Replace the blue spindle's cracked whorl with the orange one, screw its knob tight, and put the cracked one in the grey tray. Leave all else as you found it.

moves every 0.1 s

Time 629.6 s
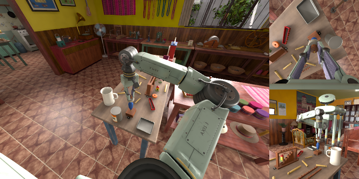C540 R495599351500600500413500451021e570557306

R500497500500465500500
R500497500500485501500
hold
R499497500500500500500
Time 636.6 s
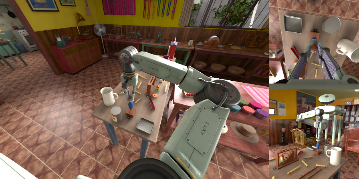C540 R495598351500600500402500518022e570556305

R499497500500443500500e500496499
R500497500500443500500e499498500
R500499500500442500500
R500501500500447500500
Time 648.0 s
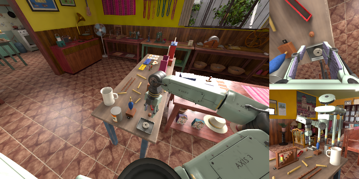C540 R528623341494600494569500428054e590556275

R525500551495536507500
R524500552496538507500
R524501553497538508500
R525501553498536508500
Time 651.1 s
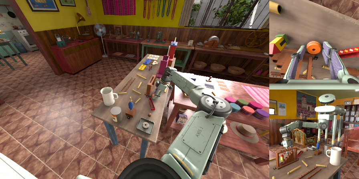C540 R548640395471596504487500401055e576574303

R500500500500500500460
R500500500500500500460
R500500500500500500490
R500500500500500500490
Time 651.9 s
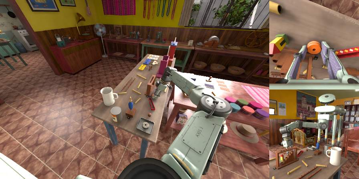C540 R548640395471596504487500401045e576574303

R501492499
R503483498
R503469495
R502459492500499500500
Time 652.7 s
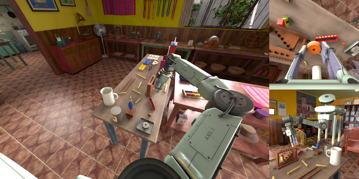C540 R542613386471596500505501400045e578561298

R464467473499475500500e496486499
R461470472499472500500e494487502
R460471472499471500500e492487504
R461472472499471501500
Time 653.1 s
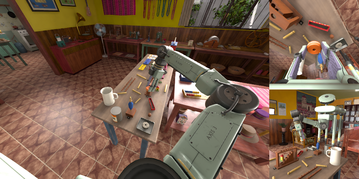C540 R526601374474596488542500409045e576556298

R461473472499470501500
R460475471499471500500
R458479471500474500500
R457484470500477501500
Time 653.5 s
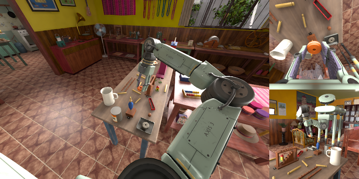C540 R512592364480596480571500429045e572551301

R458493470499480501500
R462502473499485500500
R471511480
R484515489500498501500
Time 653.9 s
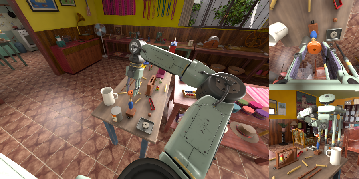C540 R496593352485596476585499447045e568549305

R494512496
R499505500
R500501500500500500500
hold
hold
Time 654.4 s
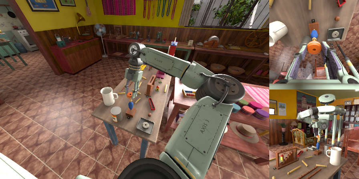C540 R495595352484596475585500447045e569551305

R500504500
R500509500
R500512500
R500512501
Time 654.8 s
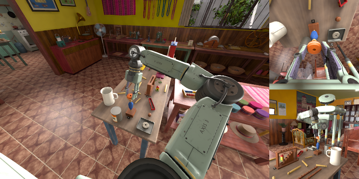C540 R495598352484596475585500447045e569552305

R500512500
R500511500
R500511500
R500510500
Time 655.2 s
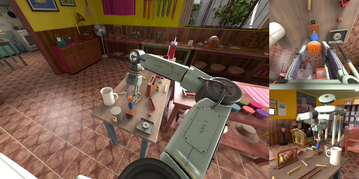C540 R495603352484596475585500447045e570554305

hold
hold
R500502500500500500511
hold
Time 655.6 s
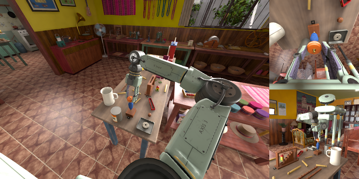C540 R495604352484596475585500447049e570555305

hold
hold
hold
hold
R500491500
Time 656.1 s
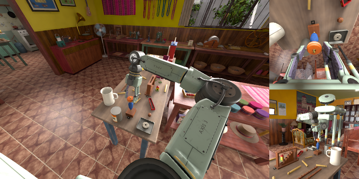C540 R495604352484596475585500447056e570555305

R501482500500498500500
R505476499501490499500
R512477498501479499500
R520484496502467499500
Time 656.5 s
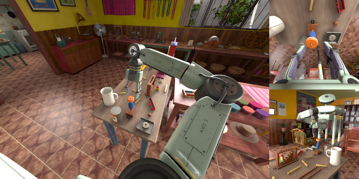C540 R498595351490596474594500465056e569552305

R526493495503457499500e501496497
R526500495503453499500e503495494
R524502496503451500500e504489490
R522503496503451501500e507495490
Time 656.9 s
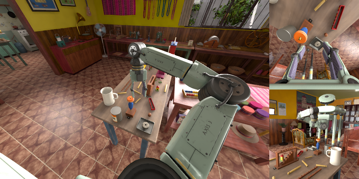C540 R509594349507597478595500530056e570550303

R521504496503451501500e510495486
R519506497503451502500e512498485
R517507497503452502500e514502484
R517508497502451503500e515501481
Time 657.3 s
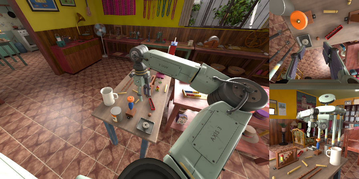C540 R516597348515598491554500584056e575549297

R516509498501450503500e517506480
R515510498501450503500e517509480
R513512498500451504500e517510479
R512513498499451504500e517515481
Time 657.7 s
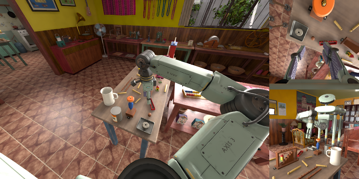C540 R522601347513599502487500599056e582552289

R511513498499452503500e516520484
R510515498499451503500e513512482
R509517498498451503500e512515484
R508518498497451502500e510521490
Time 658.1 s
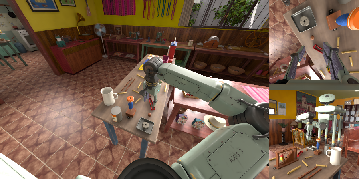C540 R526608346505600506426500568056e588558282

R507520499497452502500
R506521499497452501500
R505524498496451501500
R504528499496451500500
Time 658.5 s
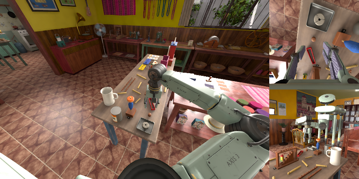C540 R529617346500600503400500506056e590570280

R503532499497453500500
R501531500498469500500
R500528500499485500500
R500518500500495499500
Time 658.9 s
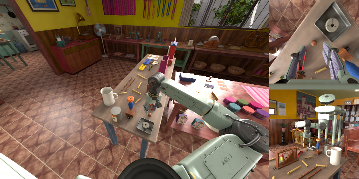C540 R529628346500600500405500469056e591578281

R500507499
R500501500
hold
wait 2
R500508500500500500478
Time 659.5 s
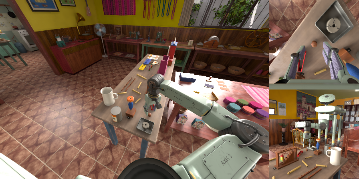C540 R529630346500600500405501468056e591579280

R500516500
R500522500
R500521500
R500517499
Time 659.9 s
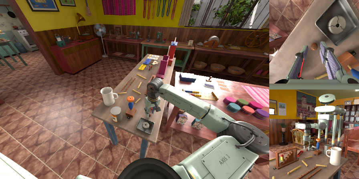C540 R529638346501600500405501468034e591583280

R500511500
R500505500
hold
hold
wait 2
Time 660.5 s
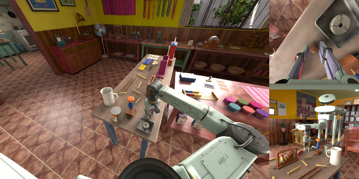C540 R529641346500600500405501468034e591584280

R500500500500500500466
hold
hold
hold
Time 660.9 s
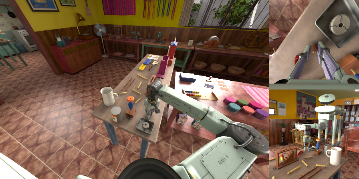C540 R529641346500600500405501468022e591584280

hold
hold
hold
hold
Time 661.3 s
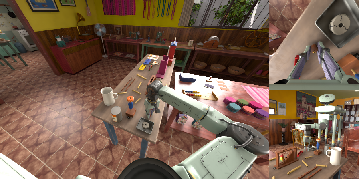C540 R529641346500600500405501468022e591584280

R500496500
R500488500
R500476500
R499464500500498500500
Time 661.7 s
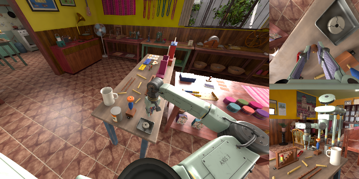C540 R529634346500600501405501467021e591582280

R498454501500495500500e498479504
R496448501499492500500e497478506
R491447501499490500500e493467509
R486448502499488500500e490456509
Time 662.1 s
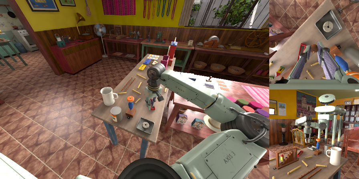C540 R526613346500600500410500456021e589571282

R479450503500486500500e487461513
R473455505500486500500e483472520
R465462506500486500500e480479526
R458471507500487500500e476483531
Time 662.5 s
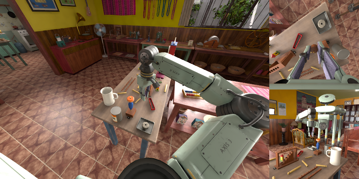C540 R517597348500600500419501441021e583557290

R455482507500488500500e474487532
R452491508500489500500e471490533
R460501506500492501500e477497526
R473509504500495501500e485501517
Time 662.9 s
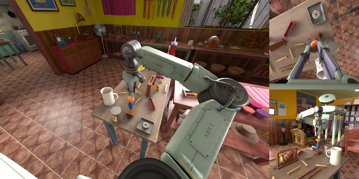C540 R498592350501600500429501430021e572553303

R487512502
R495508501
hold
R500500500
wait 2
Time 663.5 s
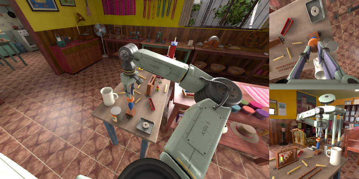C540 R495595351500600500430500429021e570554305

R500504500500497500500
R500507501500495500500
R501509501500494500500
R501508500
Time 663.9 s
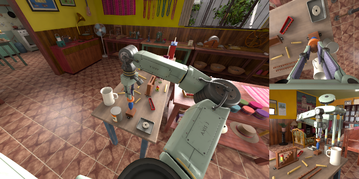C540 R495597351500600500434500425021e570556306

R500506500500507500500
R500503500500520500500
R500502501500536500500
R500502501500549500500
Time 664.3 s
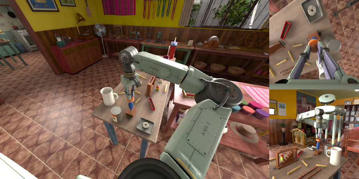C540 R495598351500600500417500444021e570554305

R500503501500556500500
R500503501500558500500
R500503501500557500500e499491496
R500503501500557500500
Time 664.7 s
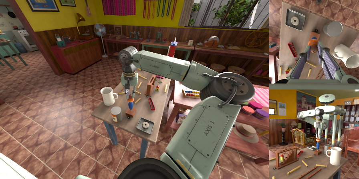C540 R495598351500600500402500519021e570548302

R500503501500557500500e500498499
R500503501500558500500e500500500
R500503501500557500500e501505502
R500503501500558500500e501501500
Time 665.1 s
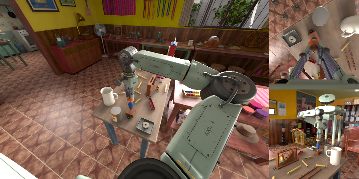C540 R495598351500600500446500584021e570547302

R500503501500557500500e501503501
R500503501500559500500e501501500
R500503501500559500500e501503501
R500503501500558500500e502501499
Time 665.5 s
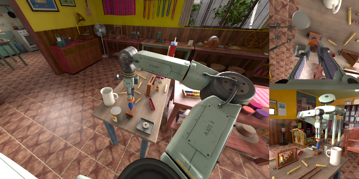C540 R495599351500600500523500597021e570547302

R500503501500557500500e501502500
R500503501500557500500e501501499
R501503501500557500500e501498498
R501503501500558500500e501500499
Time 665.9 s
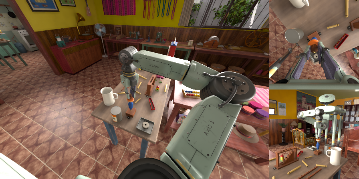C540 R495598351500600500581500559021e570547302

R501503501500557500500e501500499
R500503501500558500500e501504501
R500503501500558500500e501501500
R500503500500558500500e501503501
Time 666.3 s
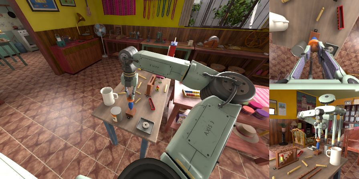C540 R495599351500600500597500474021e570547302

R501503500500559500500e501500499
R501503500500558500500e501504501
R500503500500558500500
R500503500500558500500e500501500
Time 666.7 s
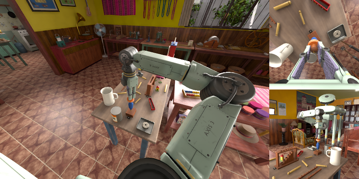C540 R495599351500600500557500418021e570547302

R500503500500558500500e500498499
R500503500500554500500
R500503500500536500500
R500503500500515500500
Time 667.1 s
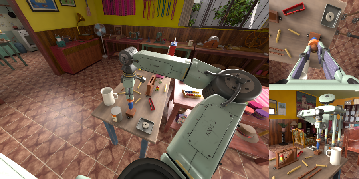C540 R495599351500600500484500401021e569544300

hold
hold
R500503500500496500510
R500503500500490500509
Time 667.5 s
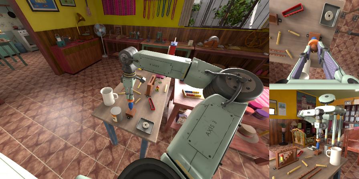C540 R495599351500600500479500402021e569543300

R500503500500473500500e503515506
R500501500500456500500
R500500500500447500500
R500499501501445500500
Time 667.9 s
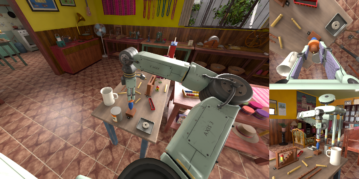C540 R495599351500600500523500403032e570550303

R500500500500445500500e501521509
R500500500500445500500
R500501500500445500500e500505502
R500500500500446500500
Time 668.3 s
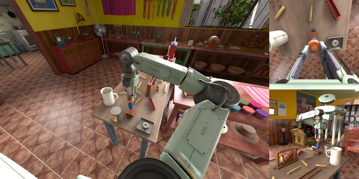C540 R495599351500600500590500456031e571556305

R500499500501445499500e500497499
R499500500500445500500e500497499
R500500500500445500500e500500500
R500500500500446500500e500498499
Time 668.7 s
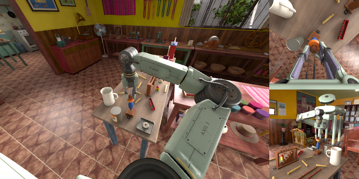C540 R495599351500600500595500532031e571556305

R500500500500444500500
R500500499500444500500e500500500
R500500500500445500500e500500500
R500500500500445500500e500500500
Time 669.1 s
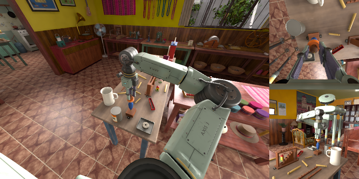C540 R495599351500600500544500590031e571556305

R500500500500445500500e500498499
R500500500500444500500
R500500500500444500500e500495498
R499500500500444500500
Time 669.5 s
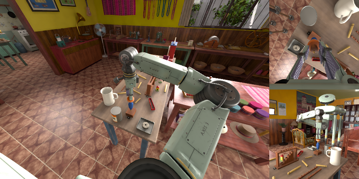C540 R495599351500600500468500595031e570556305

R501500500500446500500e500497499
R500500500500444500500e500500500
R500500500500444500500
R499500500500444500500e500500500
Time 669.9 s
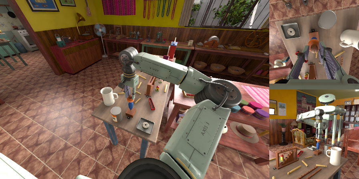C540 R495599351500600500411500545031e571557306

R500500501500445500500e500500500
R501499500500446500500e500496498
R500500500500445500500e500498499
R500500500500446500500
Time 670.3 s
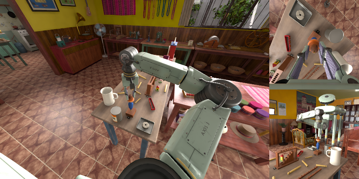C540 R495599351500600500405500469031e571555305

R500500500500454500500
R500500500500466500500
R500500500500481500500
R500500500
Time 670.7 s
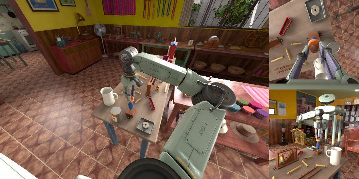C540 R495599351500600500431500427031e570560307

hold
hold
R500500500500506499480
R500500500500514499500
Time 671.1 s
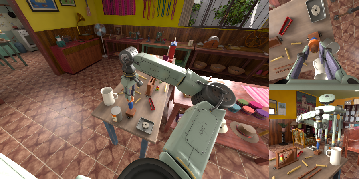C540 R495599351500600500432500427030e570559307

R500500500500531500500
R500500500501546500500
R500500500501555500500
R500500500500557500500e499478491
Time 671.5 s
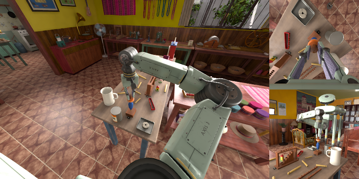C540 R495599351500600500402500479022e570554305

R500500500500556500500
R500500500500558500500
R500500500500556500500e500494497
R500500500500557500500e501500499
